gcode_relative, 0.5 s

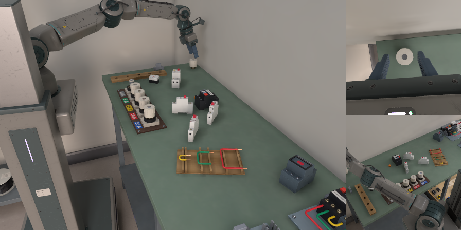R 384 -715 882, 5 -32 -95, -99 -14 -1, 56. Base. Camera -997 -292 1378, 83 -19 -52, -22 -98 0

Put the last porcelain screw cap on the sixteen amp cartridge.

G91 G1 X-0.6 Y0.0 Z-9.3 A-0.1 B0.1 C0.4 S56.3
